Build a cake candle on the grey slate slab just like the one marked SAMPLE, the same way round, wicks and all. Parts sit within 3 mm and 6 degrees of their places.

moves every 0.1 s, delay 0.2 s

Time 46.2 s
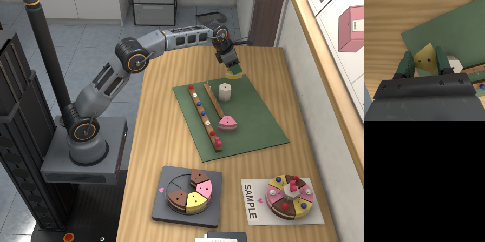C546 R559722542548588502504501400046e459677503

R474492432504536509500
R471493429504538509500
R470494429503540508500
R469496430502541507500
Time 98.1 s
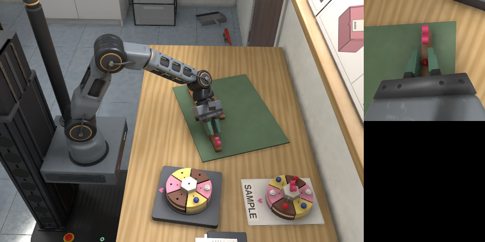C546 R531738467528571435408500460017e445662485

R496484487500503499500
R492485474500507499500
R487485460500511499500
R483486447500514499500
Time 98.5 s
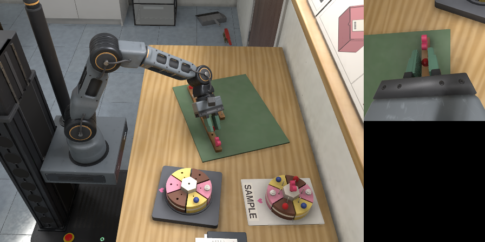C546 R530731464527571435407501463017e442660483

R481488438500516499500
R480490433500518500500
R480494434500519501500
R481499441500518501500
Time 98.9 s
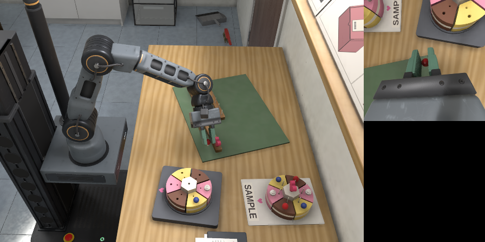C546 R523726441513571431401502483017e438658478

R485502451500514501500
R489503465499510501500
R494502481499506501500
R498501492
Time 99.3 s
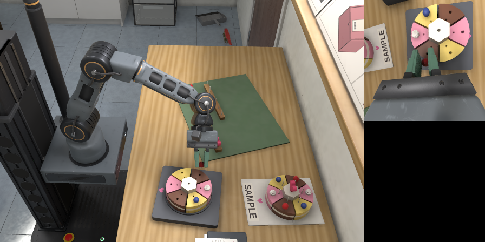C546 R516725418496571430400501506017e440659471

hold
hold
R500500500
hold
hold
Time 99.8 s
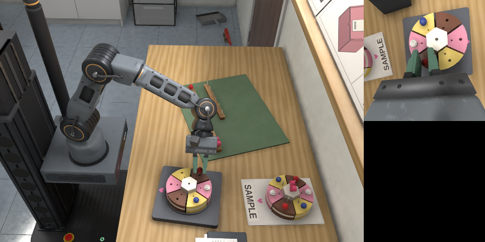C546 R515726414493571430400500510017e441660469

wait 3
R500501500
R501502501
R501504501
R501505500
R500506500
R500506500
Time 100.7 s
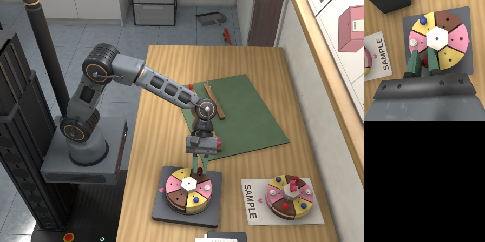C546 R515727415493571430400500510017e442660469

R500505500
R500506500
R500504500
R500502500
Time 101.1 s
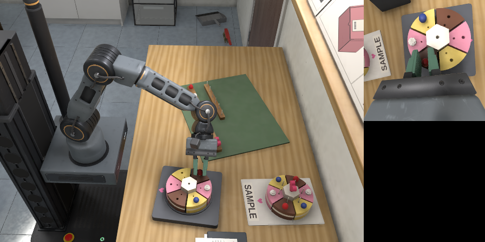C546 R515729415493571430400500510017e442661469

hold
hold
R500500500500500500510
hold
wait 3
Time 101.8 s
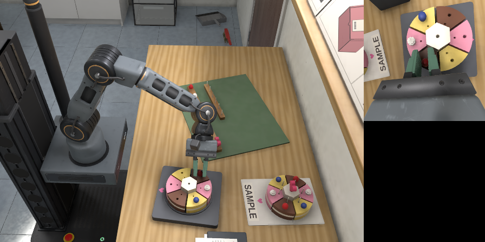C546 R515730415493571430400500510017e443661469

hold
R500497500
R500493500
R500487500
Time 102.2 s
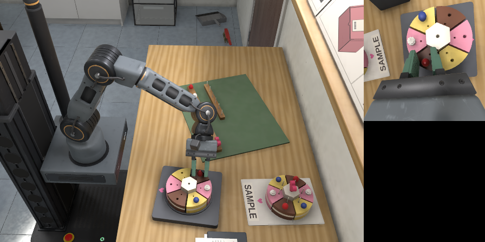C546 R515730415493571430400500510027e443661469

R500483501
R500483506500499500500
R501487515500496500500
R501491530499493500500
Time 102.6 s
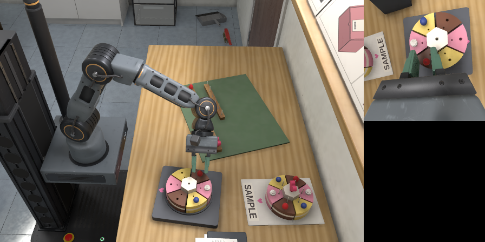C546 R515725415493571430400500510027e441660469

R502494547500489500500
R502496560500485500500
R502497567500482500500
R502499572500481499500
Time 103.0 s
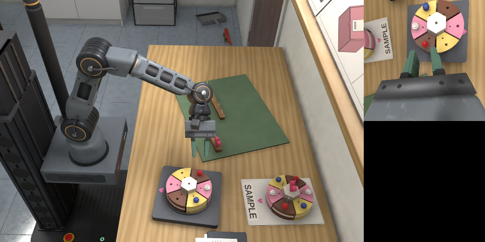C546 R516721430502570429400500497027e436658473

R502501574501480499500
R501503573501480500500
R500504573501480501500
R500506575501480500500
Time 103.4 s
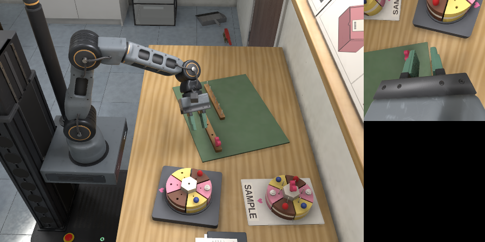C546 R517721459522570432405501470027e428655480

R500508574501481500500
R499510574500481501500
R499512574500482501500
R498514573501483500500
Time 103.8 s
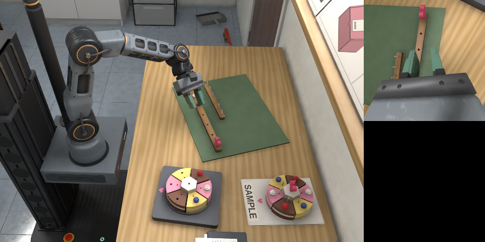C546 R517723490540570441417501445027e426655485

R497515572501484500500
R497514565500486500500
R497514555500488501500
R498511540501491501500
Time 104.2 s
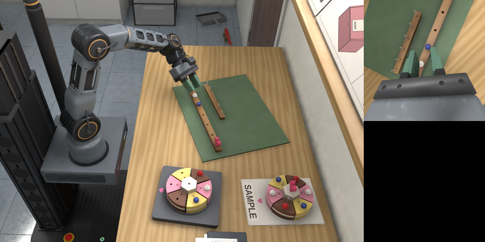C546 R515728520552570452432500427027e429657493

R499506522501495500500
R501503510
hold
hold
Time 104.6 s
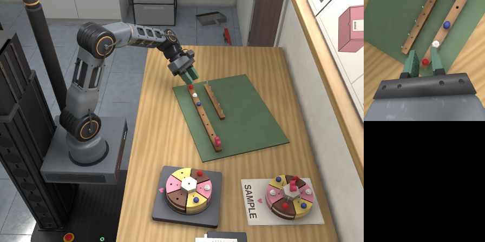C546 R515732534557571457440500420027e432660501

hold
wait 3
R500504500
R500508501
R501513501
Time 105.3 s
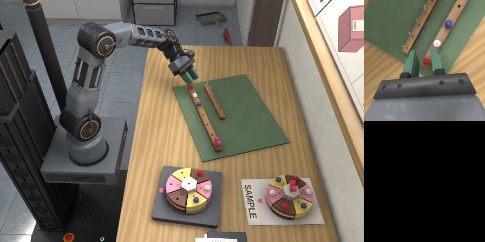C546 R515732535557571458440500420027e432660501

R501516501499500500500
R501515500
R500511500
R500505500
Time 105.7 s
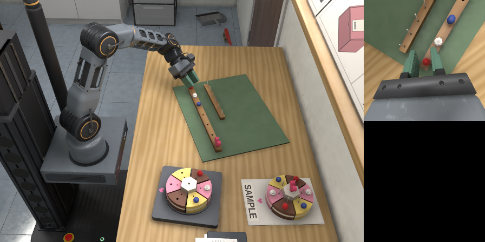C546 R515739535557570457440499420027e435662504

R500502500
hold
hold
R500500500500500500488
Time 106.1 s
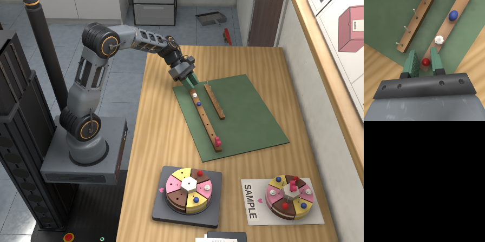C546 R515740535557570457440499420027e435662504

hold
hold
hold
R500499500
R500494500
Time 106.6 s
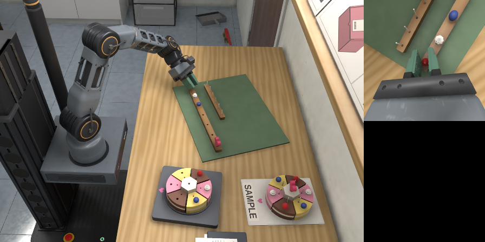C546 R515740535557570457440499420017e435662504

R500488500
R500483499
R500480496
R502483485500503500500
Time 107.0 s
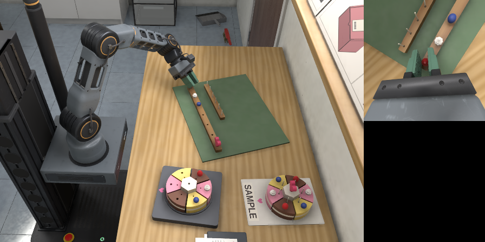C546 R515737535557570457440500420017e434662503

R504486472500506500500
R506487453500510500500
R507484438501514500500
R506484427501517499500
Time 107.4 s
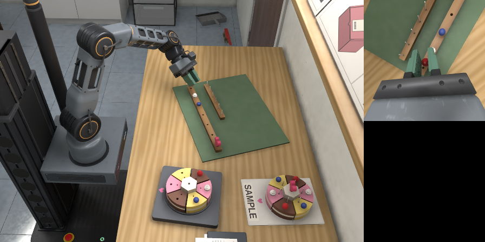C546 R516730527554570454436500423017e432660499

R504485424500518499500
R501487422500519499500
R498488421500520499500
R496490422500521500500
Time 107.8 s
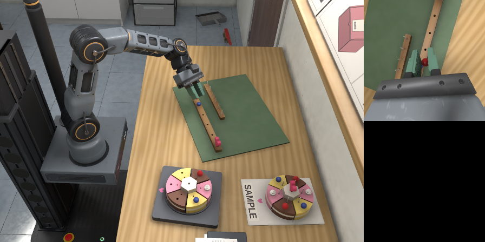C546 R518724497543571443420501441017e429656489

R493491422500521500500
R491493421500521500500
R488494421499522500500
R487497422499522500500
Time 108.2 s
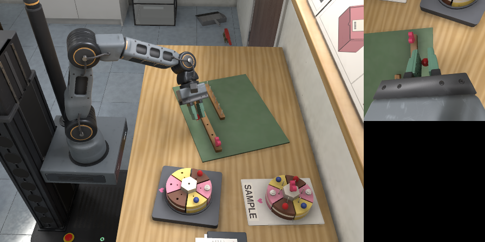C546 R516720465525571434406502466017e426655482

R484498423499522500500
R481500425499522501500
R479501424500522501500
R478504426500521501500
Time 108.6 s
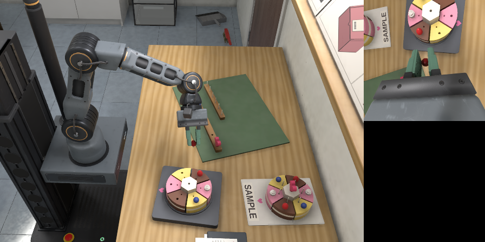C546 R510719433504571429400502497017e428655476

R476504430500520501500
R478505441499517501500
R482506454499513500500
R489509473499507500500
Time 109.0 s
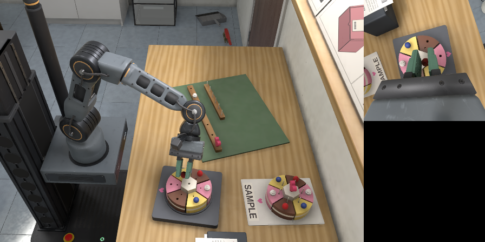C546 R499720400480571433404500529017e435658466

R495511487500503500500
R499511496
R500510499
R501506500
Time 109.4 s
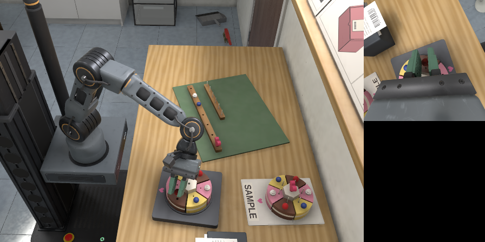C546 R496724393475571434406500535017e437659463

hold
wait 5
R500501500
R499502500499501501500
R499504500
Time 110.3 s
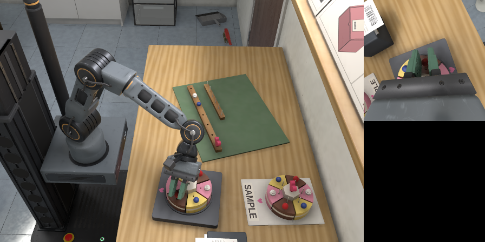C546 R496726393475571434406500535017e438660462

R500505500
R500506500
R500506500
R500506500
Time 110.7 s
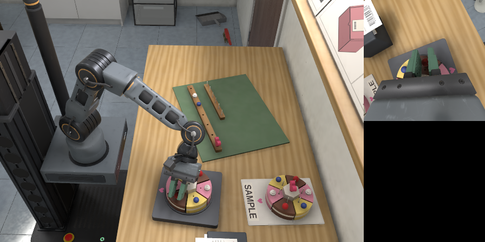C546 R496727393474570434407500536017e439660462

R500505500
R500504500
hold
hold
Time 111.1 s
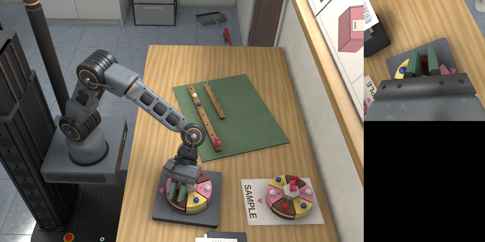C546 R496730393474570434407500536017e439661462

hold
R500500500500500500510
hold
hold
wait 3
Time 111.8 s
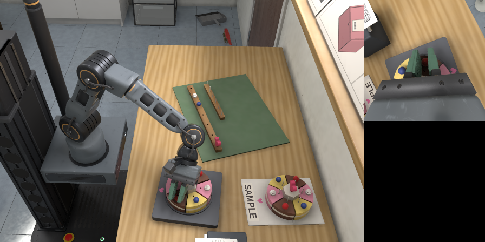C546 R496730393474570434407500536019e440661462

R500497500
R500493500
R500487501
R500483501
